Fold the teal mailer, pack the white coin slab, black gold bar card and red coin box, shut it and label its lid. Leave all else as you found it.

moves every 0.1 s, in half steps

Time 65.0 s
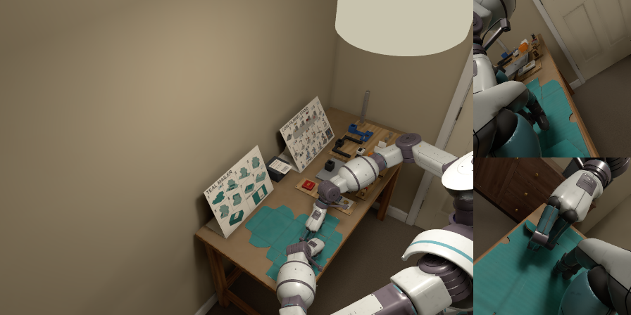C541 R558867513491599505435498424119t522487652i530630653m506631655e678785573 L557868479506599508442510419028t524475634i525409635m509446593e519784349

Rm500499501 Lt500501500
Rt503504500 L496504501
hold
hold
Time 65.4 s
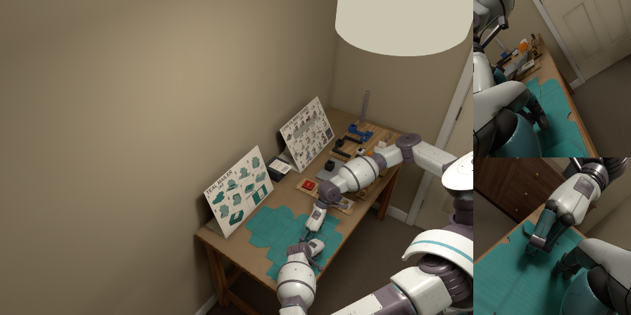C541 R558867512491600505435498424119t522488651i530630653m506631654e677785573 L557870479506599509442510419028t524476633i525409635m509446593e519785350

hold
Rt506503501m500499501
Rt504504501 L494504503
hold
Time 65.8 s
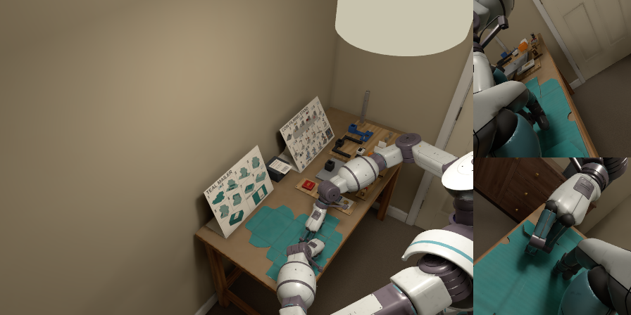C541 R558867512491600505435498424119t523487651i530630653m506630654e677785573 L557870479506599509442510419028t524476633i525409635m509446593e519785350

Rm500499501
Lt501499500
hold
Rm501499501
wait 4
Lt499500500
hold
hold
Lt500501499
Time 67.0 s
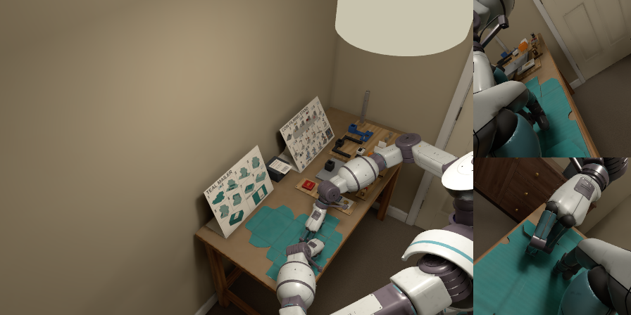C541 R558867512492600505435498424119t523487651i530630653m506631654e677785573 L557870479506599509442510419027t524475633i525409635m509446593e519785350

Rm501499502
Lt500501500
hold
hold
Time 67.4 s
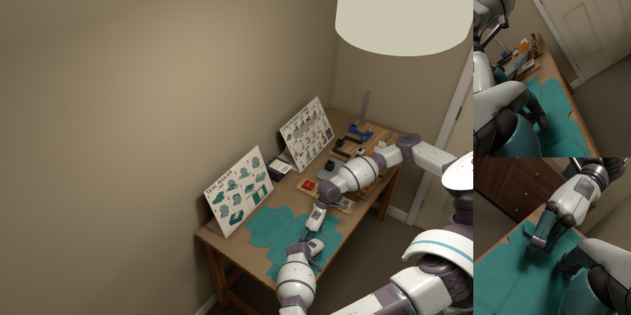C541 R558867512491599505435498424119t523487651i530630653m506631655e677785573 L557870479506599509442510419028t524476633i525409635m509446593e519785350

hold
hold
Rm500498501
hold
Lt500500501
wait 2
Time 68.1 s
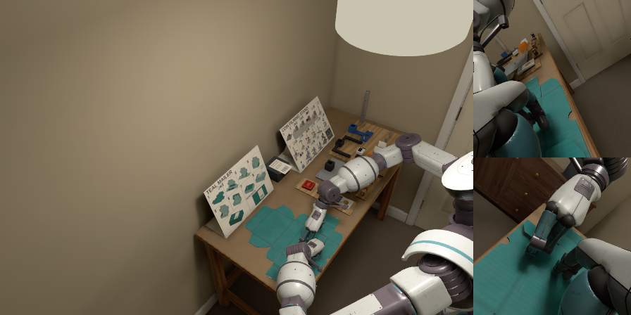C541 R558867512491600505435498424119t523487651i530630653m506630654e677785573 L557870479506599509442510419028t524476633i525409635m509446593e519785350

hold
hold
L492480494t500498500i500501500
L485458484500498500500t500495500i500504500
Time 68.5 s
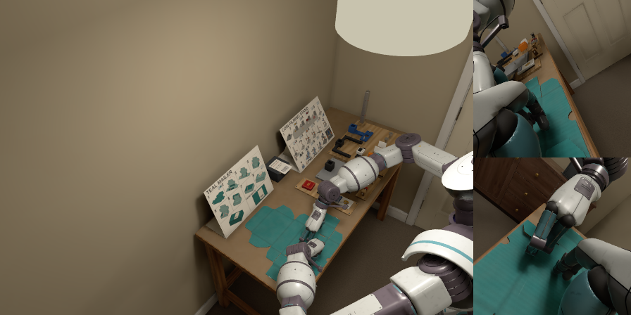C541 R558867512491600505435498424119t523487651i530630653m506630654e677785573 L557869479506599508442510419028t524475634i525409635m509446593e519785349

L474450472t500495500i500505500
L472466463t500495499i500505500
L466496453494500503500i500505500
L470524446490500504500t500498500i500505500e506476471
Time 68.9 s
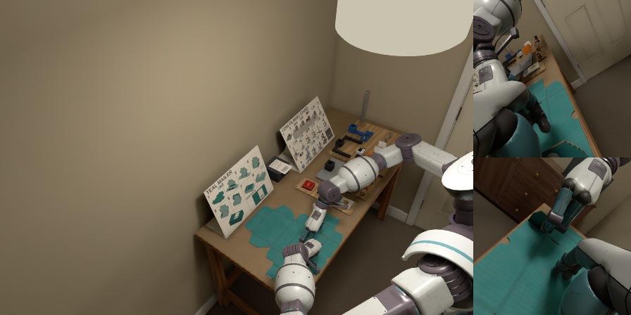C541 R558867512491600505435498424119t523487651i530630653m506630654e677785573 L551861472505600508443509419019t524469633i525415635m509446593e520778341

L481530458487500506500t500498500i501505500
L488520481488500508500t500498500i501505500
L497510497491500505500t500497500i501505500
L497504503t500497500i500505500
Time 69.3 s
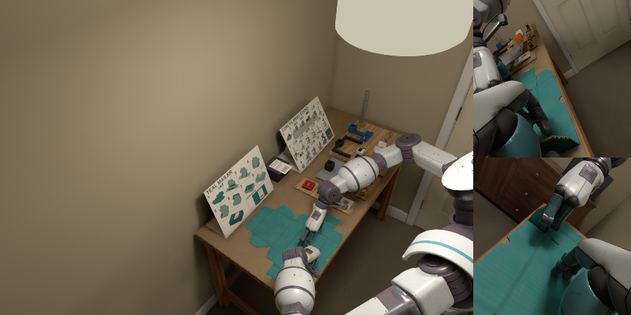C541 R558867512491600505435498424119t523487651i530630653m506630654e677785573 L549866466500600501442501418013t524467633i526421635m509446593e520777340

Lt500496500i500505500
Lt500496500i500505500
Lt500496500i501505500
Lt500497500i501505500
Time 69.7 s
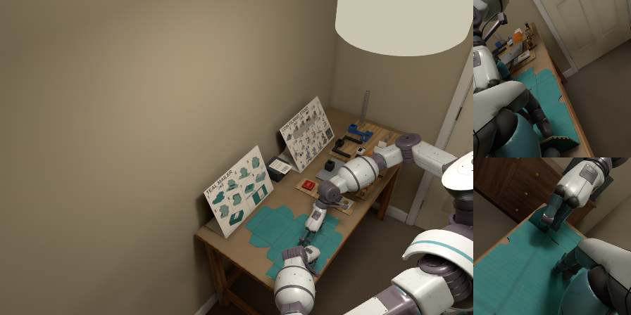C541 R558867512491600505435498424119t523487651i530630653m506630654e677785573 L549865466500600500442500418006t524462633i527427635m509446593e520777341

Lt500496500i501505500
Lt500496500i500505500
Lt500501500i500505500
Lt500499499i500500499
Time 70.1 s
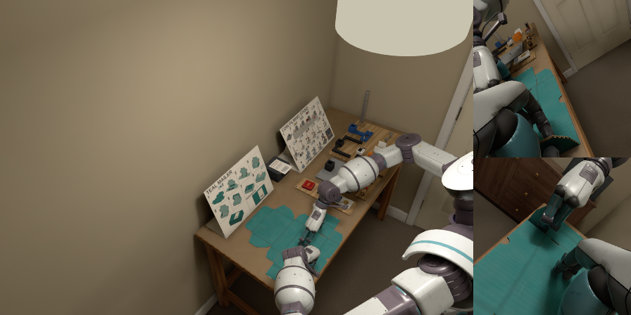C541 R558867512491600505435498424119t523487651i530630653m506630654e677785573 L549865466500600500442500418000t524460634i528433635m509446593e520776341

Lt500496498i500502498m500500497
Rm501499501 Lt501491496i501505496m500501496
Lt501490496i501507496
Lm500500496
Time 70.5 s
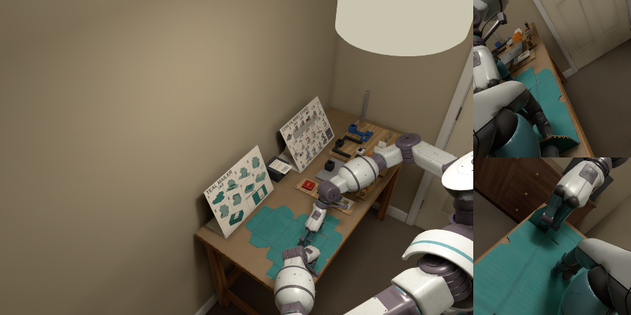C541 R558867512491600505435498424119t523487651i530630653m506630654e677785573 L549866466500600500442500418000t524459633i529437632m509445590e520777341

Lt501489496i501505499
Rm501499502 Lt501489496m500500496
Lm500500496
Lt501489495
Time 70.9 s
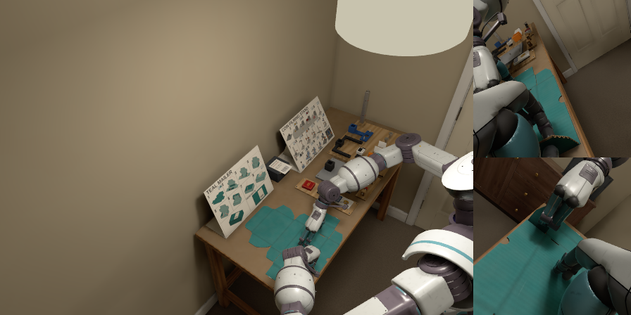C541 R558867512491599505435498424119t523487651i530630653m506630655e677785573 L549865466500600500442500418000t524458633i529439633m508444588e520777341

L494500503497500497500m500500496
L491496505496500493500i500504498
L487492512495500491500m500500496
L481490515492498488500
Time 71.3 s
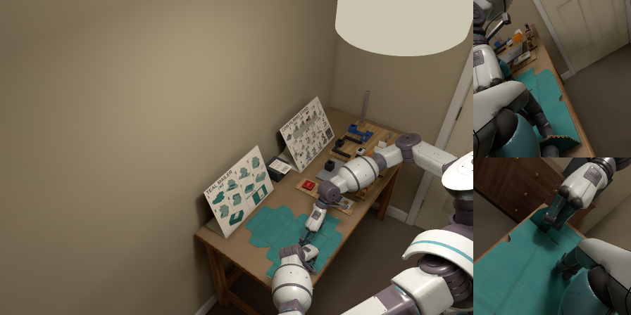C541 R558867512491599505435498424119t523487651i530630653m506630655e677785573 L548864467504600497442500419000t524458633i528438633m508443584e519777342

L475490520491498487500m500500497
Rt503504501 L472490523488500484500t502487495i502508496m500500497
Rm502498501 L470492524488500484500i502509495
L470494527487500482500m500501498
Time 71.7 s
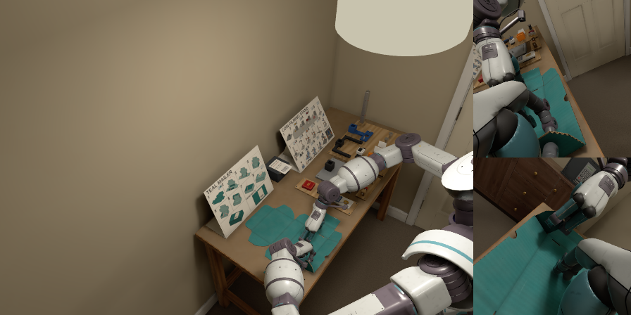C541 R557867512492600505434498425119t524488651i530630653m504631655e677785573 L544863470515598490442500418000t525455633i531438635m508443580e518779348

L470498527487500482500i498510493m500501498
Rm504498500 L469504528487500482500
L468510527488500484500
Rt501503501m505497501 L470516527488500484500
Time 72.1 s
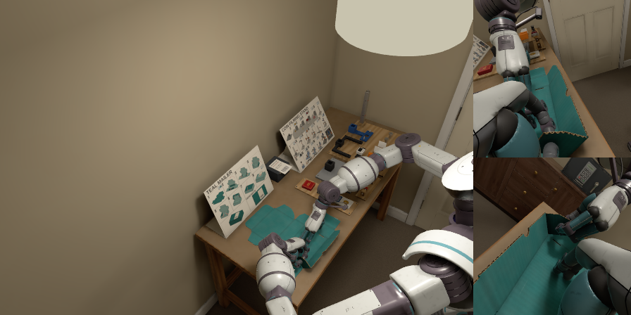C541 R557867512492600506434499425119t524488651i530630653m504631654e677785573 L539864474527595482442501419000t525455633i531438634m508444579e516783357

L473520524488500484500
L476522521489500485500e495516548
Rm505496501 L479526519489500488500
L482526516492500491500
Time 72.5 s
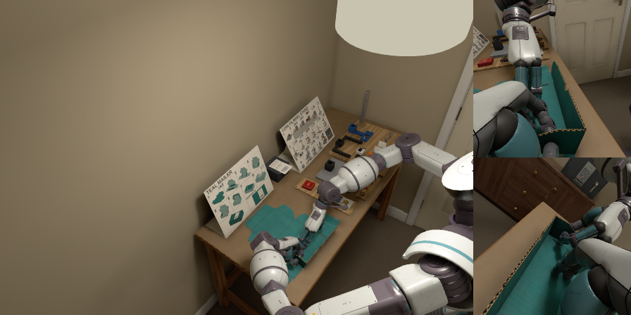C541 R557867512492600506434499425119t523488651i530630653m505631654e677785573 L536867477535590475442500419000t525455633i531438634m508444579e515786366

Rm506496501 L487526512495500494500
Rm505496502 L490524509
hold
L496510501
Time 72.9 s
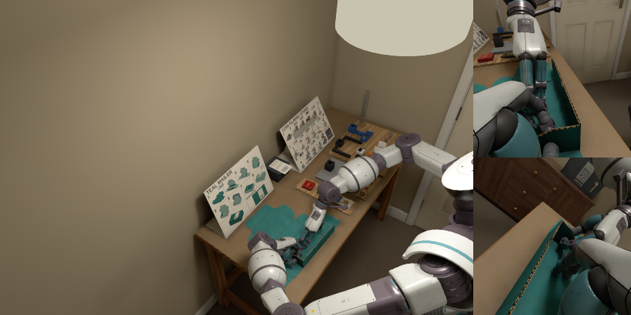C541 R557867512492600506434499425119t523488651i530630653m506631654e677785573 L535869478537589474442500419000t525455633i531438634m508444579e515788370

L502496496501500501500
Rm504495502 L509484489503500506500
Rt501504500m503495502 L516478485508498512500
L521476481512498516500
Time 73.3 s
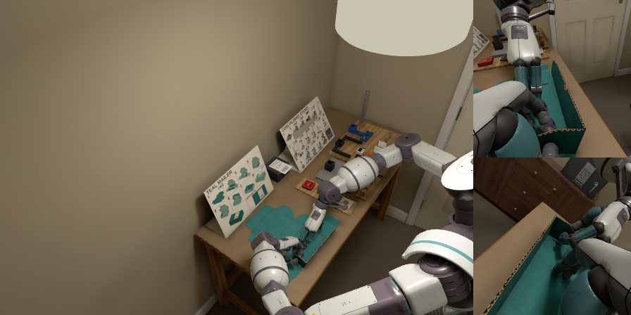C541 R557867512492600505434499425119t524488651i530630653m507632654e677785573 L537866476532592477442500418000t524455633i531438634m508444579e515786366

L524480479513500518500
Rt500503501 L522482480512500516500
Rm502494502 L516490488509500510500
Rm502493502 Lt503490496i500511492
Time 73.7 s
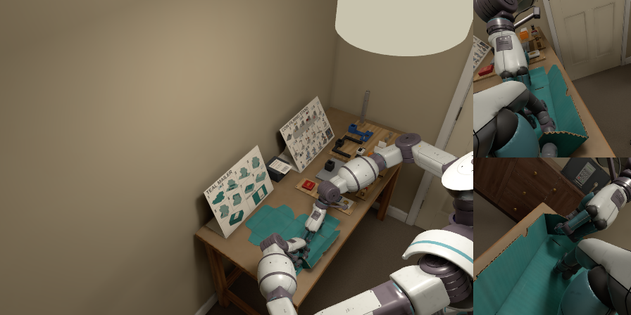C541 R557867512492600505434498425119t523487651i530630653m507631654e677785573 L540863473523596484442500418000t523455633i531438634m508444579e516782356

hold
L497500503499500499500
hold
Rt500504501
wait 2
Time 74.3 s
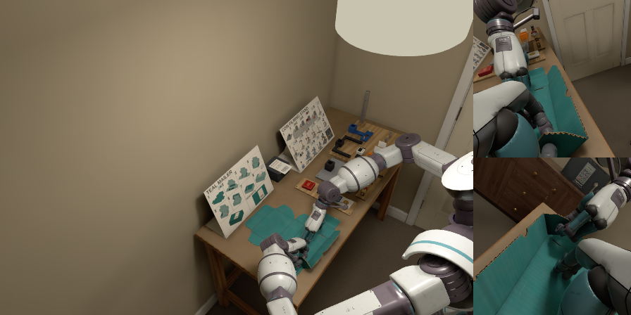C541 R557867512492600505434498425119t523487651i530630653m506631655e677785573 L540863473523596484442500419000t523455633i529438635m508444579e516782356

Rm502494501
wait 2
Rt499504500
Rt499504501
hold
Rm502493502 Lt505490496i502511492
hold
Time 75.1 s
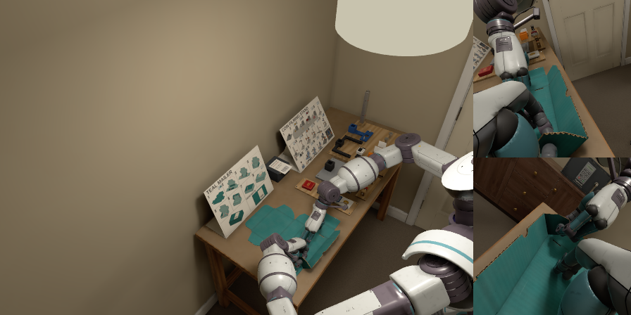C541 R557867512492600505434499425119t523487651i530630653m506631654e677785573 L540863473523596484442500418000t523455633i529438635m508444579e516782356

hold
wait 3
Lt504490496i502510492
Lt502495499i501505497
Lt500501500i499500500
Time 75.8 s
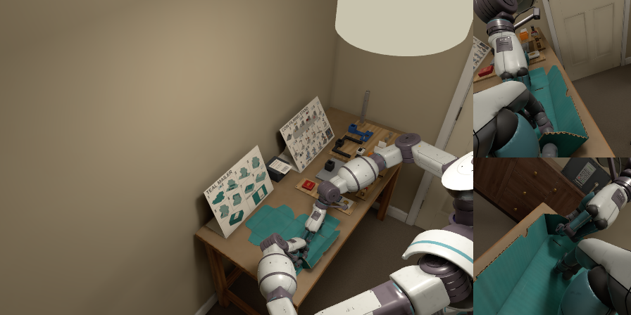C541 R557867512492600505434499425119t523487651i530630653m506631654e677785573 L540863473523596484442500418000t523456634i529437635m508444579e516782356

Rt499504500 Li499499500
Rm502493502 Lt500501500i500499500
Rm502493503 Lt500501500i500499500
Rm502492503 Lt500502499i500499500
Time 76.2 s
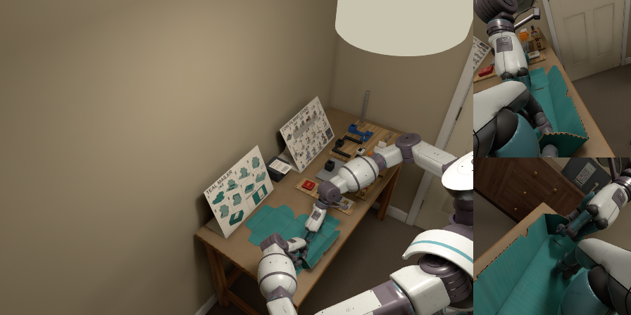C541 R557867512492600505434499425119t523488651i530630653m506631654e677785573 L540863473523596484442500418000t523457634i528436635m508444579e516782356

Lt500506500i499494500m500500501
Rt498504501 Lt501508500i498487500m500501506
Lt501510500i498485500m500502509
Lt501510499i498486500m500502509
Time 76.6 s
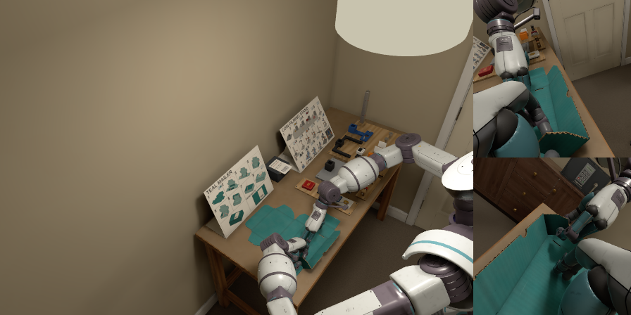C541 R557867512491600505434498425119t522487650i530630653m506630655e677785573 L540863473523596484442500418013t524467634i526422635m508445586e516782356

Rm502492501 Lt501510500i499489500m500500507
Lt500510504i499489500m500500505
Lt499508505i499491500m500500504
Lt499504503
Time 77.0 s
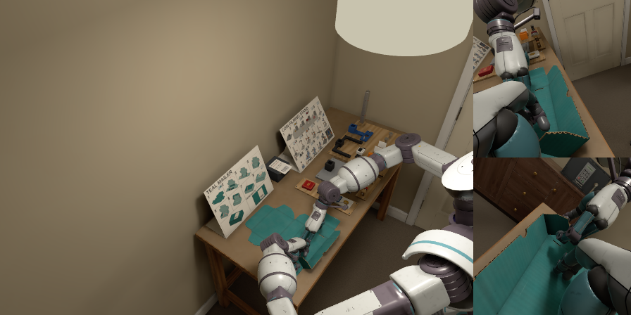C541 R557867512492600505434498425119t522487651i530630653m505630654e677785573 L540863473523596484442500418030t523478637i525409635m508446592e516782356

Rm503492502 Lt500500499
Lt501498496
Lt501498496
hold
Rt498505501 L481490512504498504500t500499499e496488501
L455470527508498512500
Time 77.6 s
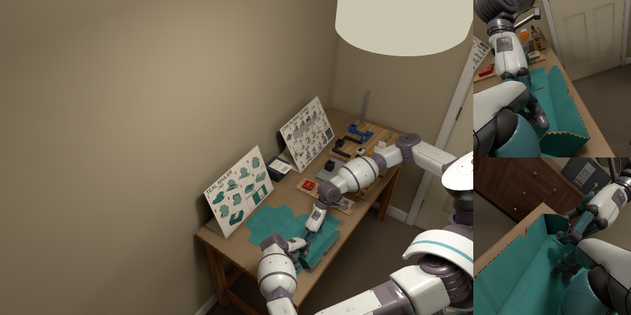C541 R557867512492600505434498425119t522487651i530630653m506631654e677785573 L540862474522596485442500418029t524476633i525408635m508446593e516781356

L429464540513498515500
L417478540516500515500
L410498535516502512500
L406510531517502509500e498506518
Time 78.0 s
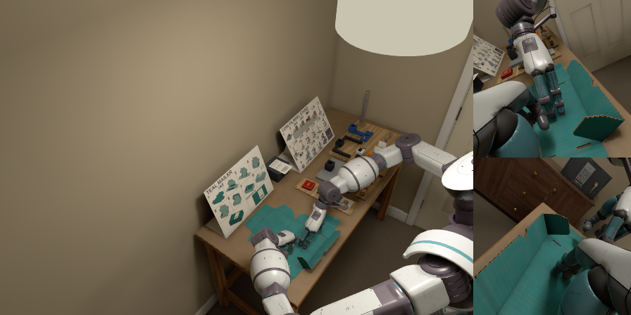C541 R557867512492600505434498425119t522487651i530630653m506631654e677785573 L526857480513599494443502418028t524475633i525408635m508446593e515780358

L406516531517502506500
L405518529518504508500
Rt497505501m503491502 L419534524515504508500
L440558520511502506500
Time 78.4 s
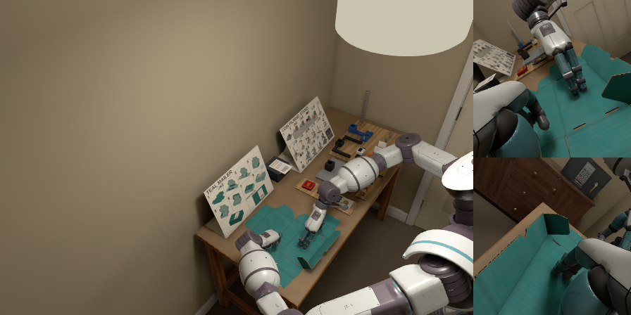C541 R557867512492600505434498425119t522487651i530630653m506631654e677785573 L506861487508599506440510421028t524475633i525408635m508446593e515784363

L467568511e505528523
L487558506
L498536504
L505522509
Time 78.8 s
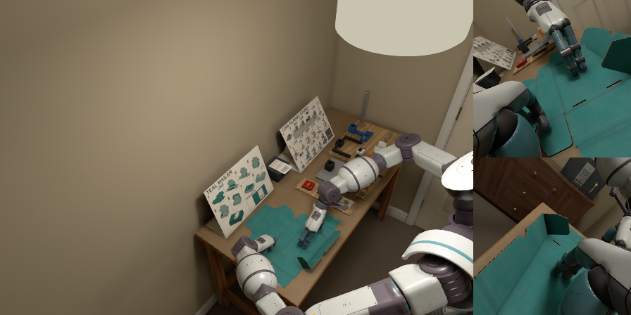C541 R557867512492600505434498425119t522487651i530630653m506630654e677785573 L501871488507599508440511421028t524475633i525408635m508446593e516789367

L508508512
L512502516
L512502516
L512502516
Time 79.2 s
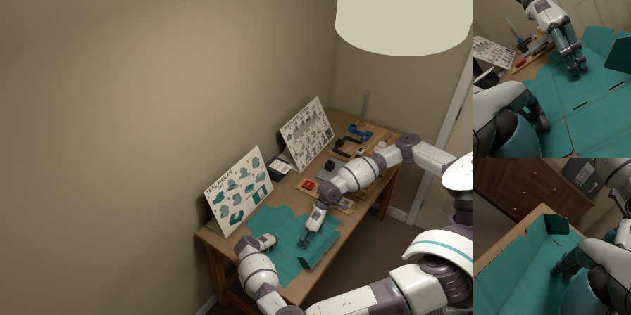C541 R557867512492600505434498425119t522487651i530630653m506631654e677785573 L504872491507599508440511421028t524475633i525408635m508446593e516789368

L507502510
L505502509
hold
Lt500498499
Lt500497499
hold
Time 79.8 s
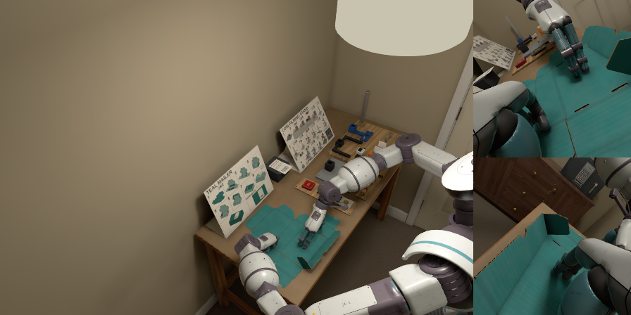C541 R557867512492600505434498425119t522487651i530630653m506630654e677785573 L504872492506599508440510421030t524477634i525408635m508446593e516789369

Rt497505501
Lt500496498
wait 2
L505498506t500496498
Rt496505500 L505492506
Rm503492502 L505488509t500495497
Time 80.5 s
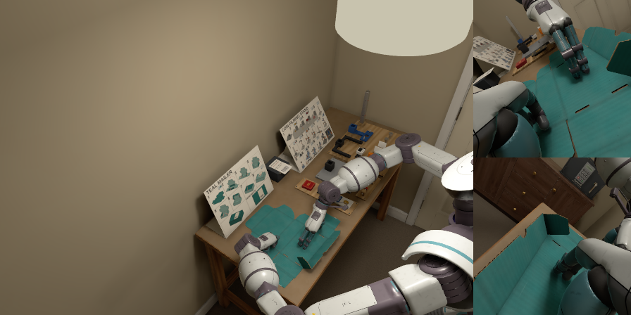C541 R557867512492600505433498425119t522487651i530630653m506630654e677785573 L504871492506599508440510421029t524476634i525408635m508446593e516789368

L507488510
Rt497505501 L507486510
Rm503493502 L508484509
L500486500
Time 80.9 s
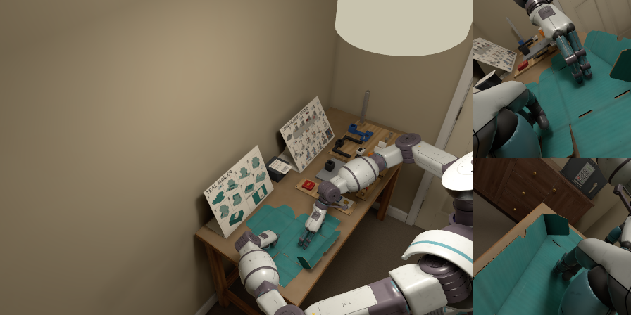C541 R557867512491600505434498425119t521487651i530630653m506629655e677785573 L505868492506599508440510421027t524474633i525408635m508446593e516788368

Rt498505501m503494502 L489492488e498488489
Rm503495502 L482514484
Rt499504501 L485534489t500502502
L497538500t500503502
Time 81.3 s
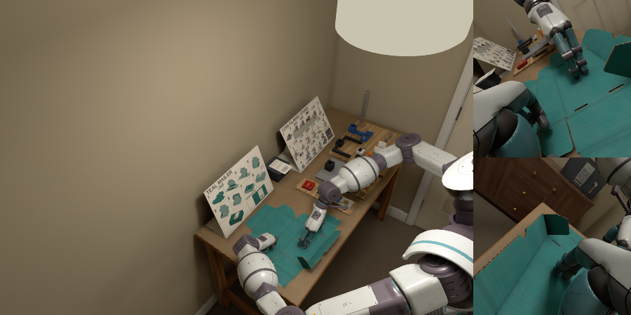C541 R557867512491600505434498425119t521488651i530630653m506629655e677785573 L503871490507599508440511421025t524473632i525408635m508446593e516788367

L506522513t500503502
Rm502495501 L509506516
Rt499504501 L511502515t500501500
L505494509
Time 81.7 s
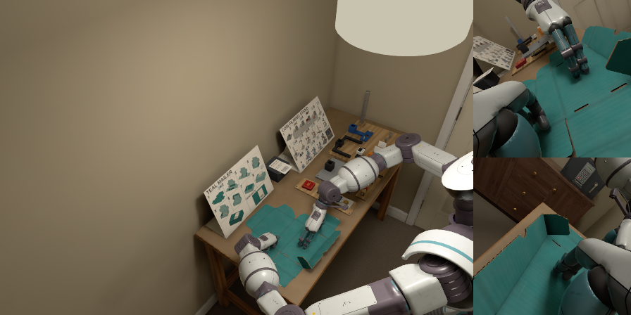C541 R557867512492600505434498425119t521488651i530630653m506629655e677785573 L504872492507599508440510421028t524475634i525408635m508446593e516789369

Rm502496501 L504486507
Rt500504501 L507476507
L509470510
Rm502497502 L512468516
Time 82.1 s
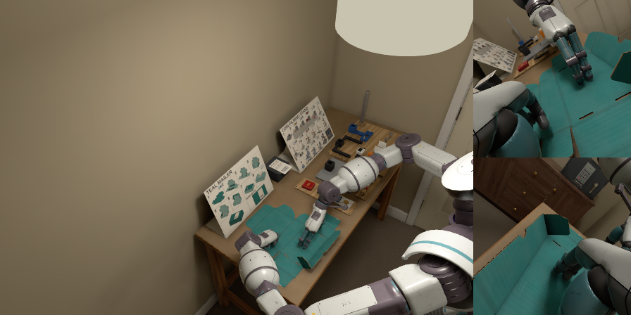C541 R557867512492600505434498425119t521488651i530630653m506629654e677785573 L505867493506599508440510421029t523477634i525408635m508446593e515788368

L515472519t501498499e494484505
Rm502498502 L519476524
Rt500504501 L523480528t501497499
L527488530
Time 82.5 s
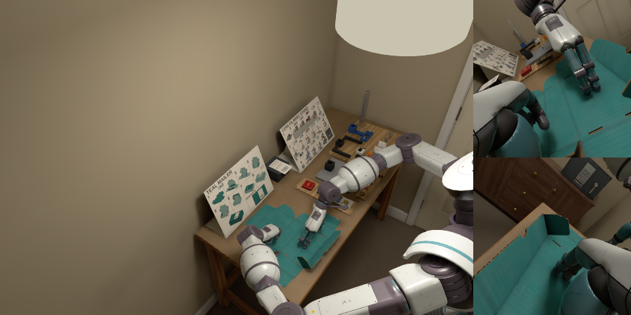C541 R557867512491600505434498425119t521488651i530630653m506629655e677785573 L508860496506599508440510421028t524475633i525408635m508446593e514785369

L531496534
Rt501504500m503499501 L530508533
L528514534
Rt502503501 L527518532
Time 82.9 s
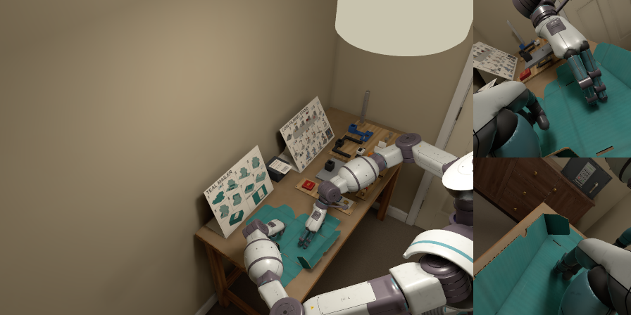C541 R558867512492600505434499425119t521489651i530630653m506631654e677785573 L515861503507599508440510421027t525474633i525408635m508446593e514786373

L523510531t500501501
L521516527e499504520
L521522527
L517528522
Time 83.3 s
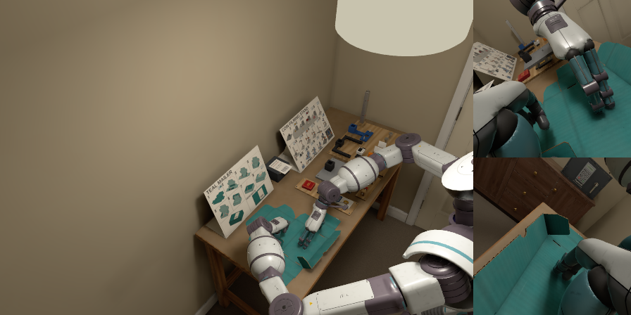C541 R557867512492600505434499425119t521489651i530630653m506630654e677785573 L519864508507599508440510421028t524475633i525408635m508446593e514787378

L512532519
Rm502499501 L508534515t500501501
L507532510
L503524506
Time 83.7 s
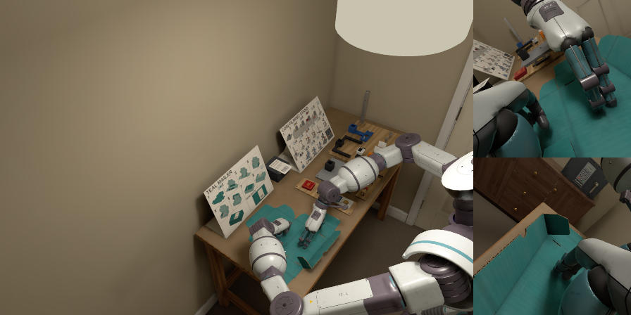C541 R557867512492600505434499425119t522489651i530630653m506630654e677785573 L521869510507599508440510421028t524475634i525408635m508446593e515791381

Rt502503500
hold
Lt500500499
Rm501499502
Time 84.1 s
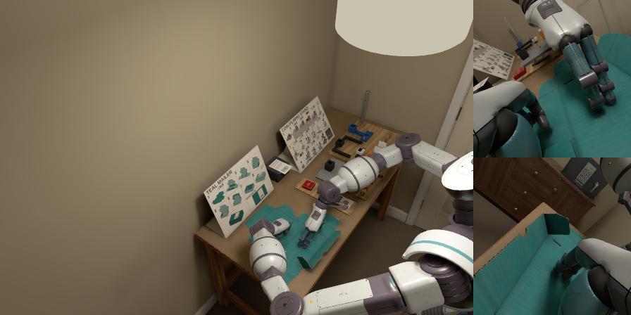C541 R557867512492600505434499425119t522489651i530630653m506630654e677785573 L521870510507599508440511421028t524475633i525408635m508446593e515791381

hold
Lt499500500
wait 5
Rm501499501
hold
hold
Lt500500501
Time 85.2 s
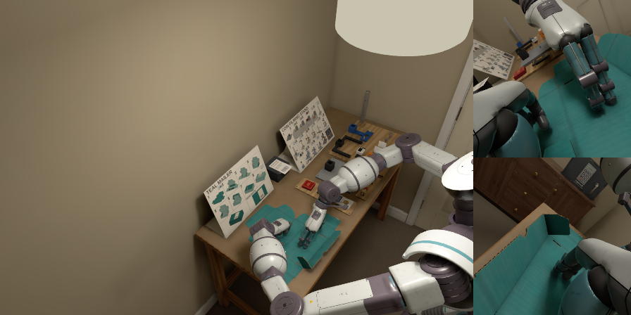C541 R558867512492600505434498425119t522489651i530630653m506630655e677785573 L521870510507599508440511421028t524475633i525408635m508446593e515791381

Rm502499500
hold
Lt501500500
hold
Lt501501500
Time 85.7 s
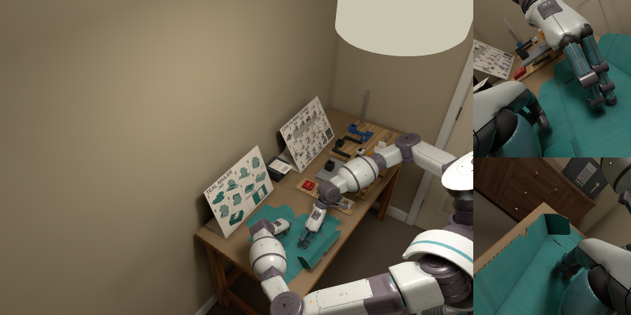C541 R557867512492600506434499425119t522489651i530630653m506630654e677785573 L521870510507599508440511421028t524475634i525408635m508446593e515791381

Rm502499502
Lt500501500
hold
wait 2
Rt502502501
